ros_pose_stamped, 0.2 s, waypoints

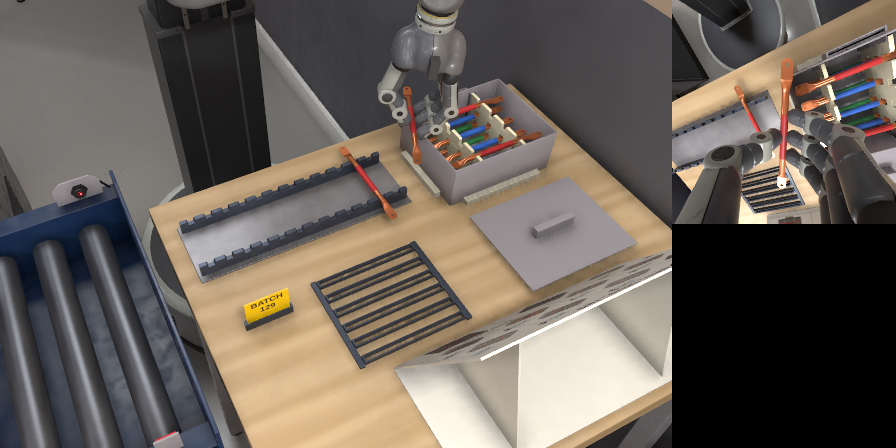R 499 174 979, -4 -9 -99, 46 88 -10, 4, tips 0 -14 176, 30 12 178, 0 13 178, -30 13 178. Base. Camera 1222 -352 1714, -58 30 -75, 47 88 -1
pose: {position: {x: 0.4992, y: 0.1742, z: 0.9786}, orientation: {x: -0.235, y: -0.971, z: 0.049, w: 0.010}}
gripper: {position: 0.0038}
thumb: {thumb_x: 0.0000, thumb_y: -0.0144, thumb_z: 0.1756}
index: {index_x: 0.0303, index_y: 0.0123, index_z: 0.1781}
middle: {middle_x: 0.0000, middle_y: 0.0127, middle_z: 0.1780}
ring: {ring_x: -0.0303, ring_y: 0.0130, ring_z: 0.1781}
base: {forward: 0.0000, left: 0.0000, turn_left: 0.000}

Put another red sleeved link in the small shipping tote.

pose: {position: {x: 0.4995, y: 0.2123, z: 0.9882}, orientation: {x: -0.388, y: -0.920, z: 0.047, w: 0.017}}
gripper: {position: 0.0000}
thumb: {thumb_x: 0.0000, thumb_y: -0.0001, thumb_z: 0.1696}
index: {index_x: 0.0303, index_y: 0.0033, index_z: 0.1744}
middle: {middle_x: 0.0000, middle_y: 0.0062, middle_z: 0.1754}
ring: {ring_x: -0.0303, ring_y: 0.0050, ring_z: 0.1751}
base: {forward: 0.0002, left: 0.0000, turn_left: 0.000}
